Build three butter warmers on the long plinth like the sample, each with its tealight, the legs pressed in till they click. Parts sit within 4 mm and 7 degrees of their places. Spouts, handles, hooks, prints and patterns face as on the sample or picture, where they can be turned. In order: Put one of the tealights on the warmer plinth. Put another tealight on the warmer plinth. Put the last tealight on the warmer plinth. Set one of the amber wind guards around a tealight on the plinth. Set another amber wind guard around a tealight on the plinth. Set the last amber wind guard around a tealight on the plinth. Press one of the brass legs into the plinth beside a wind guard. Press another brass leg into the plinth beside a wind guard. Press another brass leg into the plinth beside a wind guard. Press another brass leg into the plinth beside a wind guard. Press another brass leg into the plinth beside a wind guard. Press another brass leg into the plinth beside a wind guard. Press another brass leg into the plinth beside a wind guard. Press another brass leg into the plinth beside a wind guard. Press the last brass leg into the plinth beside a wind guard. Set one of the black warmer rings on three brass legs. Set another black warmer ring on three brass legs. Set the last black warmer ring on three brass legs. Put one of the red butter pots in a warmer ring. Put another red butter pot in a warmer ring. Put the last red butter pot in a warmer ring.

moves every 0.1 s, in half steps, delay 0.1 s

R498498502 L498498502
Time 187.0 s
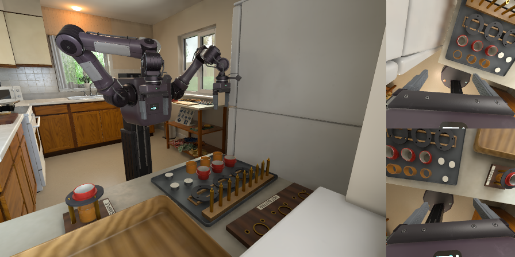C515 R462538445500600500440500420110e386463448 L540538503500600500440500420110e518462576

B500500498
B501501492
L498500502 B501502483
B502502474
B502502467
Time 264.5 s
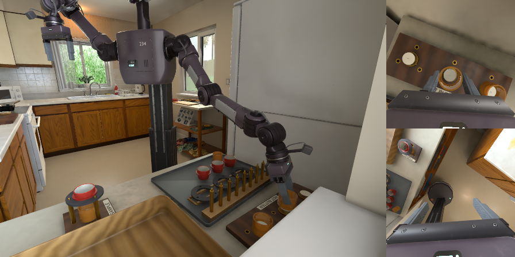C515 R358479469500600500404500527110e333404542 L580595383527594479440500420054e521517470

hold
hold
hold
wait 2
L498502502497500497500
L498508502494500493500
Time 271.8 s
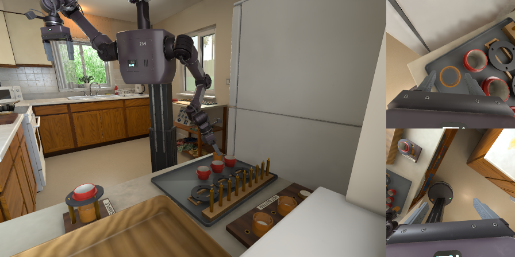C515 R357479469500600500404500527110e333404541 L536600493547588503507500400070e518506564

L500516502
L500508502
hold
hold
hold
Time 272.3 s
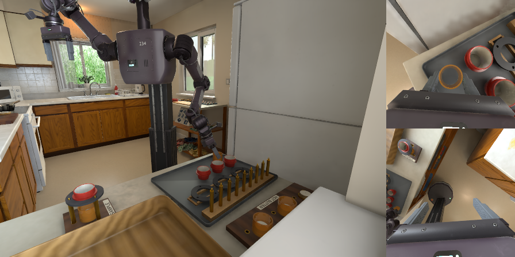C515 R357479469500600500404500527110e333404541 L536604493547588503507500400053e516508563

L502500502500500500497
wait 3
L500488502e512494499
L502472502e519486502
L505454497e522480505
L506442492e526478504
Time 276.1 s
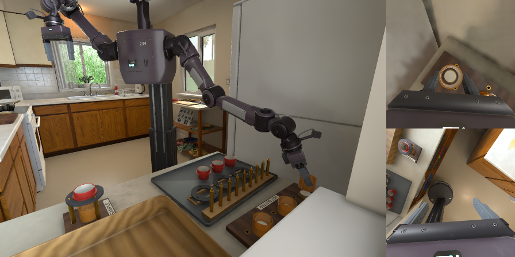C515 R358479469500600500404500527110e333404541 L607593404543588480459500409053e527521483

hold
hold
L498496502
hold
hold
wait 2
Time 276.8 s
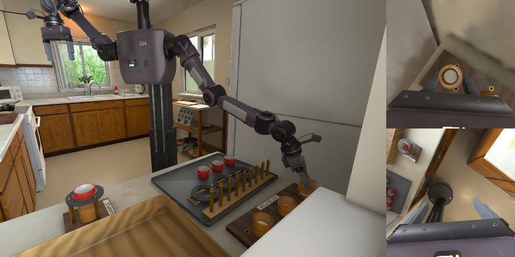C515 R358479468500600500404500527110e333404541 L607595404543588480458500409053e527519481

L497496503
hold
L497496505
hold
hold
hold
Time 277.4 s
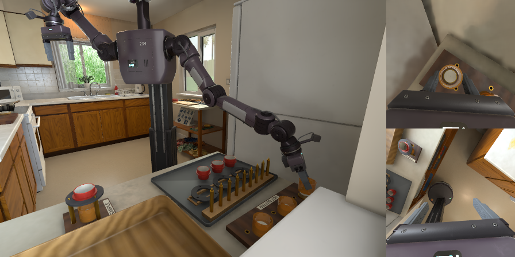C515 R358479469500600500404500527110e333404541 L607595404543588480458500409053e527520482

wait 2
L498502500498500498500
L498508500
L497512503
L498512502
L498514502
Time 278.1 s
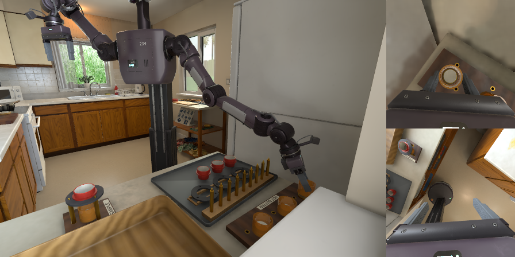C515 R358479469500600500404500527110e333404541 L606597404543588479458499409053e527519481

L498512502
L497512503
L498508502
L498502502
L498498502
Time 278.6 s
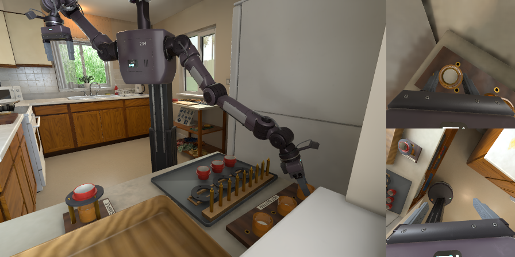C515 R358479469500600500404500527110e333404541 L607601404543588479458499409053e528518478

hold
hold
hold
L497498503500500500511
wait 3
L498494502
L498486502
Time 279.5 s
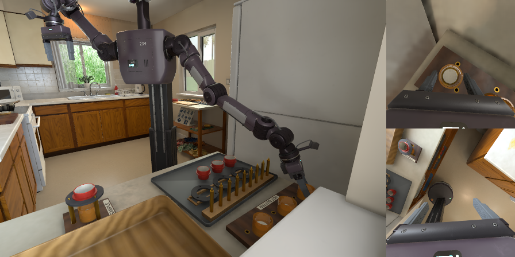C515 R358479469500600500404500527110e333404541 L606601404543588479458499409064e528518479

L499474504500500500463
L494456510500498500500
L490442519500496500500
L483432533500494500500
L476430547500490500500
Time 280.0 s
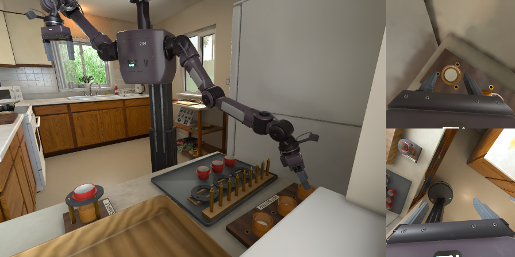C515 R358479468500600500404500527110e333404541 L605591406544588480460499408064e524524488

L469432561500484500500
L465434570500480500500
L460438575500478500500
L458442577500476502500
L460446577502476502500
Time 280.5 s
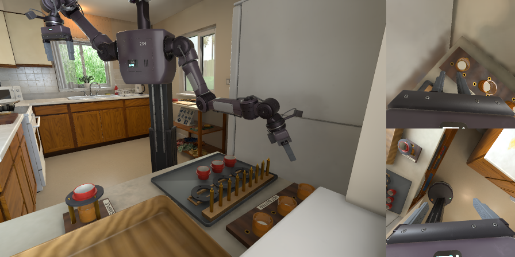C515 R358479469500600500404500527110e333404541 L596573424546588488476499403027e518531506

L462448574502478502500
L465456563500482500500
L472466549500486500500
L483478533
L490486521502496502500
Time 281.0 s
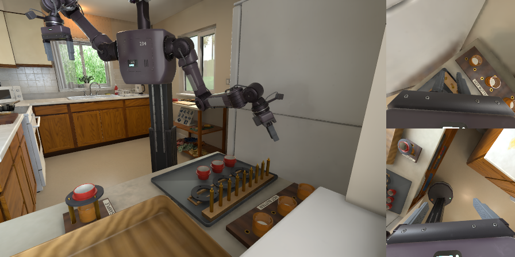C515 R358479469500600500404500527110e333404541 L587561441547588496492499400027e518530520

hold
hold
hold
L498498502
R499500504
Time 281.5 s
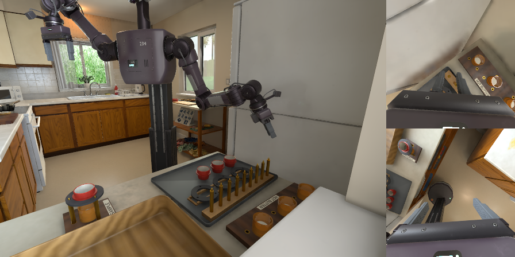C515 R358479468500600500404500527110e333404541 L586560442547588497494500400027e519530521

R499508504e502510498 L498506502e498510502
R498524502e502524498 L498522502e498526502
R498538502e499538496 L498538502e500538500
R498548502e497544497 L500548502e498542500
R498550502e497544497 L500550502e498542500
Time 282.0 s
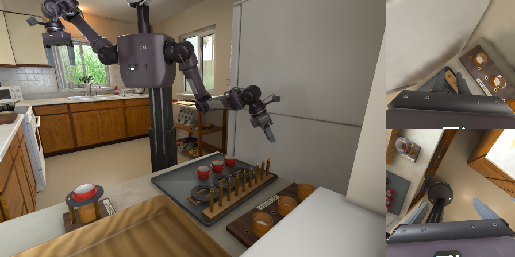C515 R358487469500600500404500527110e332412541 L586568442547588497493500400027e518537521

R499542504e500540498 L498542502e500540500
R501538504e500540498 L498538502e502540500
R501538504e502540498 L499536504e502540500
R499534504e504538499 L498532502e504540499
R498520502e506528501 L500520502e506532499
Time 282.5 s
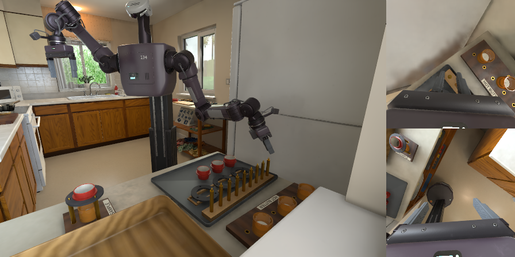C515 R358498469500600500404500527110e332421541 L586579443547588497494500400027e518546521

L500504502
hold
hold
hold
hold
hold
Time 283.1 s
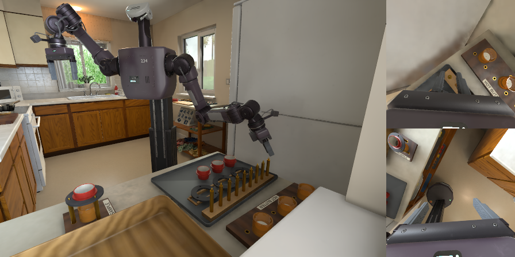C515 R358500469500600500404500527110e333424541 L586580442547588497494500400027e518551521

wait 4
L500500502
hold
hold
L498498502
hold
L499500504
L499510504
L498520502498500498500
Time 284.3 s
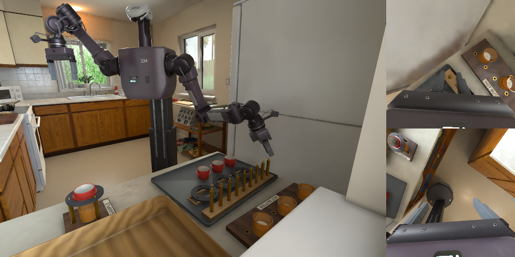C515 R358500469500600500404500527110e333424541 L586581443547588497493500400027e518551521

L498534502
L498542502500500500472
L498534502
L500522502
L500510502
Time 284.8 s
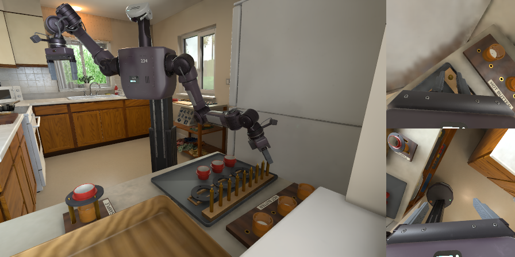C515 R358500469500600500404500527110e333424541 L586590443547588497494500400027e516551522

hold
hold
hold
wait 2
L498486502
L500474500
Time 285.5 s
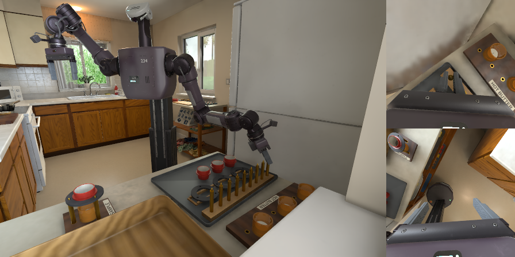C515 R358500469500600500404500527110e333424541 L586591443547588497494500400012e516551522

L503462495
L509454486
L520450469
L528452453500502500500
L537454436
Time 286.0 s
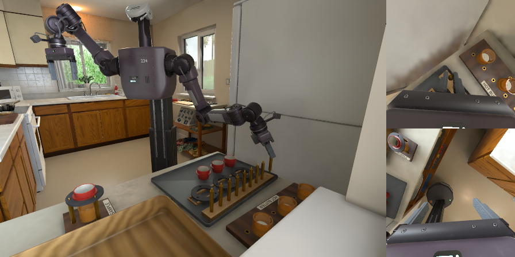C515 R358500469500600500404500527110e333424541 L589581439547588497494500400012e520550517

L544456424500504500500
L548458421
L544462424498504498500
L540470431498504498500
L537480438500504498500
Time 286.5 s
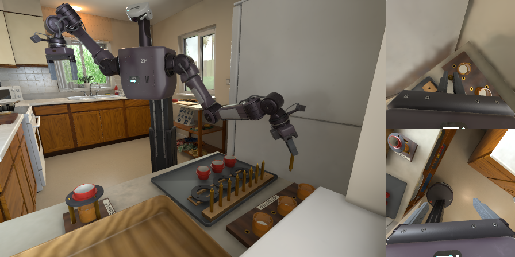C515 R358500468500600500404500527110e333424541 L601570418547588496491500400012e530543496

L534492443
L529502446498504500500
L524514453
L522526460
L518540469
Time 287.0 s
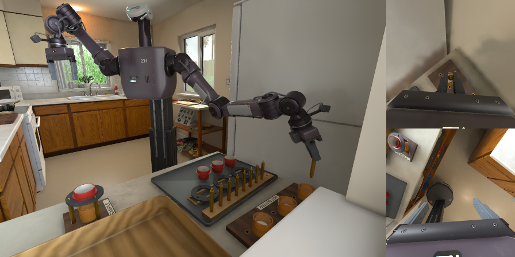C515 R358500468500600500404500527110e333425541 L610569402546588495488500401012e535533479

L511552477500502498500
L505558487
L501556494
L498540498
L496522501
